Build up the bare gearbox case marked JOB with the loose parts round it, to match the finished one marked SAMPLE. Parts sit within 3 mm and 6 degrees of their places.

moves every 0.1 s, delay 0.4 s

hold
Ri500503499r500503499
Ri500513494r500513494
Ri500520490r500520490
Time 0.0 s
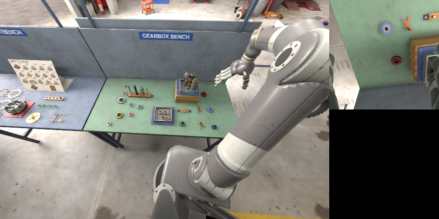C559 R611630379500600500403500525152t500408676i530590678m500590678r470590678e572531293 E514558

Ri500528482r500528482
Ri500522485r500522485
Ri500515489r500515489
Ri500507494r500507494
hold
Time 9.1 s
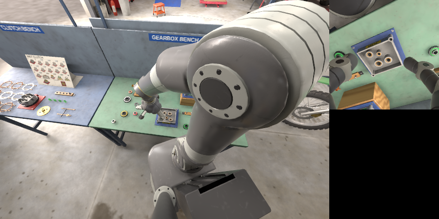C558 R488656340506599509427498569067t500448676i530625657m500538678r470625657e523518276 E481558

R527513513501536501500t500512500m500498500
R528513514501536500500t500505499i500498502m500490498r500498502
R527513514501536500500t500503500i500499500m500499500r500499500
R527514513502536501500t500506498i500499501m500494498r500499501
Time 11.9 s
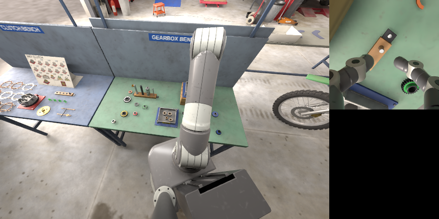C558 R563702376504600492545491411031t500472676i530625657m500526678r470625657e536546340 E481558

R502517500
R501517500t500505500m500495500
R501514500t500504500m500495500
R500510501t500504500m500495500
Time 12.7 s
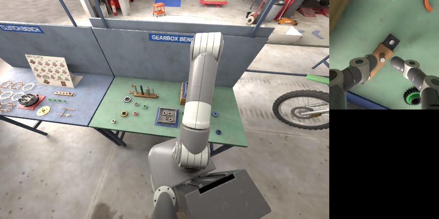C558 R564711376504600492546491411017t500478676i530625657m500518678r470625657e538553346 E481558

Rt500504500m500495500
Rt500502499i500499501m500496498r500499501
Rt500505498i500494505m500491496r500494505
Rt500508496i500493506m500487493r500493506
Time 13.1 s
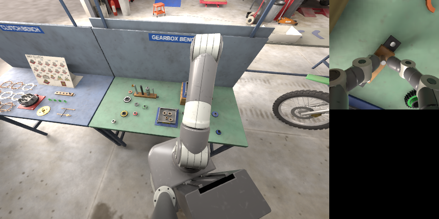C558 R564711376504600492546491411008t500482676i530625657m500513678r470625657e538553346 E481558

R500499500i500493506r500493506
R500493500t500509497i500492506m500487495r500492506
R499485500i500492506r500492506
R495478501t500508497i500492506r500492506
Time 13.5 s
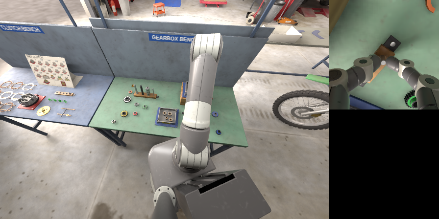C558 R564711376504600493546491411006t500483676i530622660m500512678r470622660e538553346 E481558

R488475502500499501500i500492505r500492505
R477481504500496501500i500492505r500492505
R466489506501495501500
R455494509501494501500i500494503r500494503e480494495
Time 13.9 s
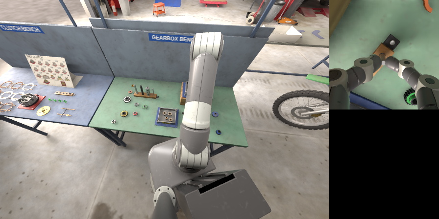C558 R564707376504600493546492411005t500484676i530613667m500512678r470613667e536549342 E481558

R451497510501493501500e478496496
R453497510501493501500i500496502r500495502e478498497
R458497508502494501500i500495502r500495502
R469498506502496501500
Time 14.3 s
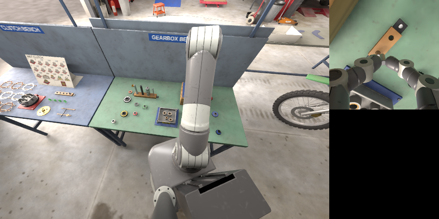C558 R552700378503600494551493414005t500484676i530604672m500512678r470604672e529544338 E481558

R480499504501497501500i500496502r500496502
R491500502
hold
R500500500
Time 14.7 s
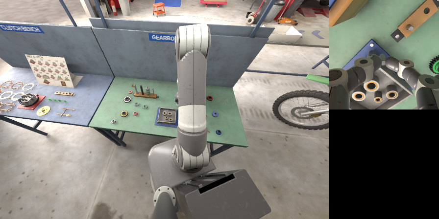C558 R532698382503600497559496419005t500484676i530598675m500512678r470598675e520543337 E481558

hold
hold
R500504501498500499500
R500509501496500497500
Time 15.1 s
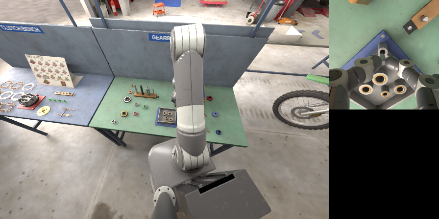C558 R529698383502600497560497420005t500484676i530596676m500512678r470595676e519543337 E481558

R500511501496500498500
R500510501
R501509499
R500509499
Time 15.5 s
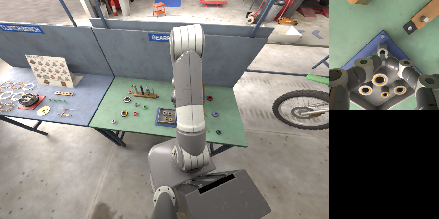C558 R529700384504600494560493421005t500484676i530596676m500512678r470595676e517546339 E481558

R499505500
hold
hold
R500501500
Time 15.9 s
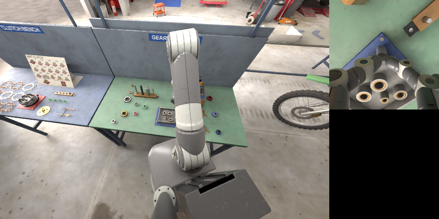C558 R529705383504600493560491421005t500484675i530596676m500512678r470595676e516549342 E481558

hold
hold
R500500500t500504498m500493497
R500499500t500501500m500499500
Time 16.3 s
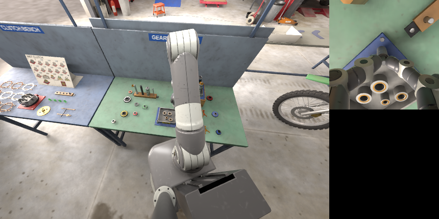C558 R529705384504600493560492421005t500484675i530595676m500512678r470595676e517549342 E481558

Rt500499500m500501500
Rt500497500m500503500
R500499500t500496500m500504500
R500497500t500491500i500508496m500510500r500509496
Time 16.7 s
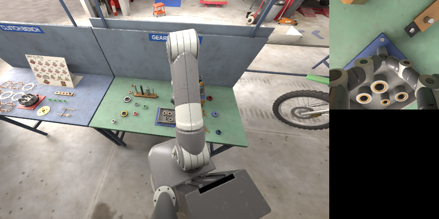C558 R529705383504600493560492421006t500484675i530595676m500512678r470595676e517549342 E481558

R501490500500499500500t500490500i500517490m500512500r500517491
R503483499500497500500i500517490r500519489
R509483497500492500500i500516489m500505500r500515490
R514488496500487500500i500514489r500513490
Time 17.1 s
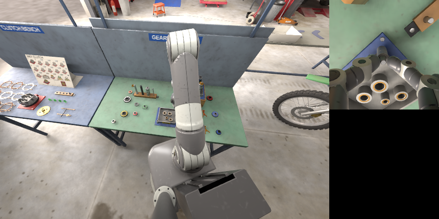C558 R529704383504600493560492421015t500479676i530597676m500517678r470596676e517549342 E481558

R518495497500484500500i500511491r500511491
R519501497500483499500
R519505495500483499500i500504497
R518506495500483500500
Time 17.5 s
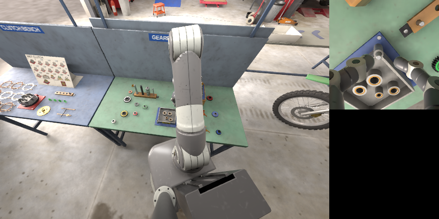C558 R532698383505600494569492428031t500472676i530617663m500526678r470617664e519544337 E481558

R519506495500483500500r500501499
R520506495500483500500e519501501
R519506495500483500500e520501501
R519505496500483500500
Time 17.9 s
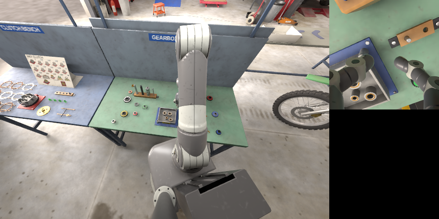C558 R541699381507600495586491449032t500471676i530625657m500526678r470624658e525543337 E481558

R517505496501484500500
R514504496501487500500
R509502498500493500500
hold
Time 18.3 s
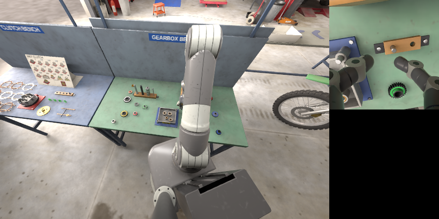C558 R549702379508600497596491474032t500471676i530625657m500526678r470624657e533544338 E481558

hold
hold
R500506499500500499500t500504500m500495499
R500513499m500494499
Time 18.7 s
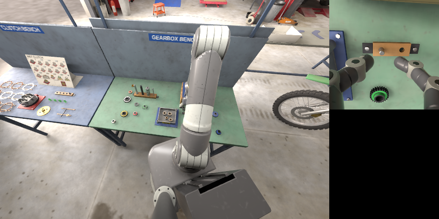C558 R553703378508600499599492486032t500471676i530625657m500526678r470625657e537544338 E481558

R499516500t500504500m500494500
R500516500t500504500m500495500
R500513500t500504500m500496500
R500509500t500504500m500495500
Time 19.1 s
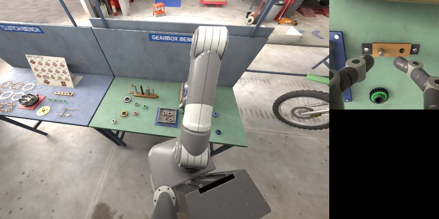C558 R553706378509600499599491486026t500474676i530625657m500523678r470625657e536546340 E481558

R500505500t500504500m500495500
Rt500504500m500495500
Rt500504500m500495500
Rt500504500m500495500
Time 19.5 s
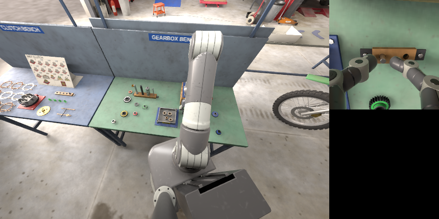C558 R553711378509600499599491486017t500478676i530625657m500518678r470625657e536550344 E481558

Rt500504500m500495500
Rt500501499i500499501m500497498
Rt500504498i500495504m500492496r500496504
R500500500t500508497i500493506m500488494r500493506
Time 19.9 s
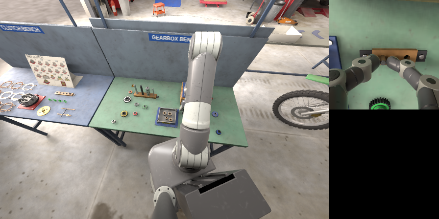C558 R553712378509600499599491486008t500482676i530625657m500513678r470625657e536551344 E481558

R500499500t500508497i500493506r500493506
R500493500t500509497i500492506r500492506
R499485499i500492506m500488495r500492506
R495478498500498500500i500492506r500492506
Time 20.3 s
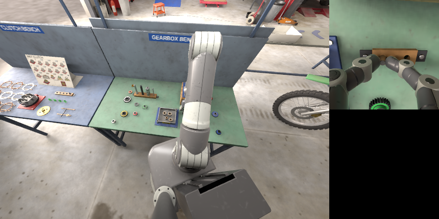C558 R553712378509600499599491486006t500482676i530621660m500511677r470622660e536551344 E481558

R489475496500496500500i500492505r500492505
R478481492500493500500i500492505r500492505
R468489488500489501500i500493504r500492505
R459494485499486501500i500492504r500492504
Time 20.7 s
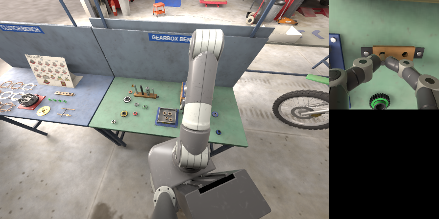C558 R552706377509600499599491487005t500483675i530612667m500511677r470612667e535546340 E481558

R453496483499484501500e481491490
R451497482500483501500i500494503r500496502
R451498482500483501500i500494503r500495502
R451499482499484501500
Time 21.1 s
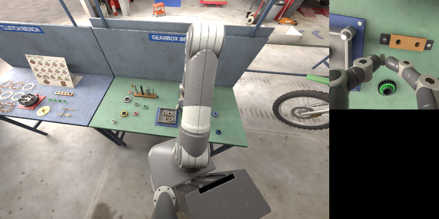C558 R539700373508600501600492503005t500483675i530603673m500511677r470603673e528540333 E481558

R451499483499484502500
R451500483499483502500
R452500483499483501500
R455500483499485501500
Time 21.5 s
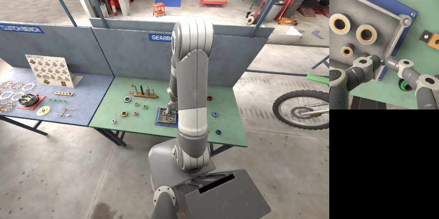C558 R517699365507600502596493528005t500483675i530596676m500511677r470596676e517537329 E481558

R461499485500487502500
R472499489500490502500
R482500493499494501500
R491500497499497500500
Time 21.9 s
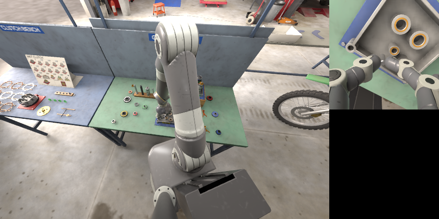C558 R496699358505600503586494551005t500483675i530595677m500511677r470595676e507537325 E481558

hold
R500500501500500501500
hold
hold
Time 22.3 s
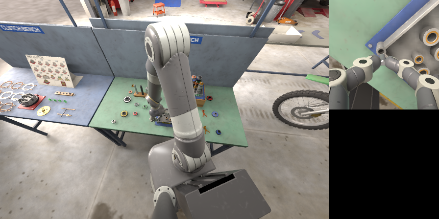C558 R487699354504600503580496560005t500483675i530595677m500511677r470595676e503537323 E481558

R500505500501500499500
R500509500501500497500e487507503
R500511500
R500510500
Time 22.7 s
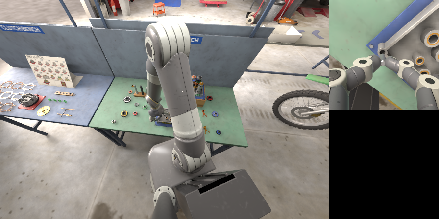C558 R487699354503600503580496560005t500483675i530595677m500511677r470595676e503537324 E481558

R501509500
R500508500
R500505500
hold
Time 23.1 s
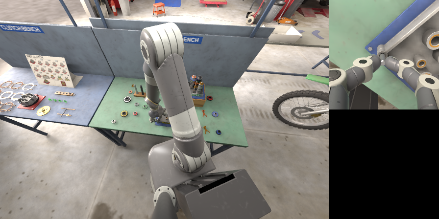C558 R487703354506600503580494560005t500483675i530595677m500511677r470595676e499540326 E481558

hold
R500500500t500504498m500494498
R500499500t500501500m500499500
R500499500t500498500m500501500
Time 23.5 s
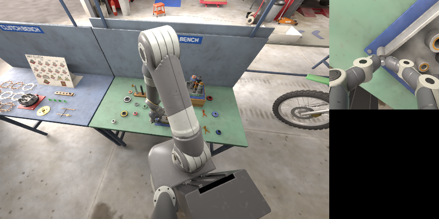C558 R487705354505600503580494560005t500483675i530595677m500511677r470595676e497541327 E481558

R500499500t500497500m500503500
R500499500t500496500m500503500
R500497500t500492500i500509496m500510500r500508496
R500490501t500485500i500517491m500517500r500516491
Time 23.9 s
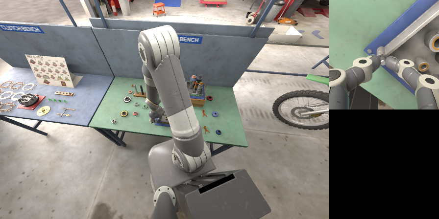C558 R487705354505600503580494560007t500482676i530595677m500513678r470595676e497541327 E481558

R498482503t500488500i500517490r500517491
R494477511500499500500i500514490m500510500r500516490
R490476521500498500500i500512491r500514490
R483480533500497500500i500512491m500502500r500511491
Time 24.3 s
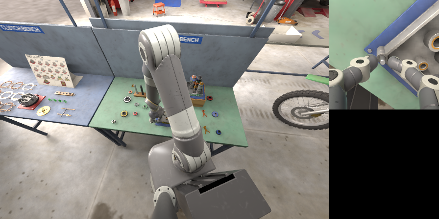C558 R487703354505600503580494560024t500474676i530603673m500521678r470602673e499540326 E481558

R479484542500496500500t500499500i500509493
R477486544500496500500
R477486545500496500500r500502498
R477487545500495500500i500501499e499513517
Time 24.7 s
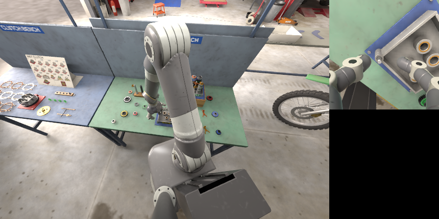C558 R482693364505600504578493562041t500467676i530620661m500531678r470620661e503536323 E481558

R477487545501495500500e499514518
R478487545501496500500
R477487544501496500500
R477489544501496500500i500502498
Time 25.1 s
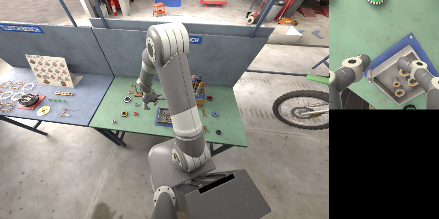C558 R472687383505600504573493568042t500466676i530623658m500532678r470624657e503541329 E481558

R477490545501496500500
R477490546501496500500
R476491545501496501500
R477492544501495501500
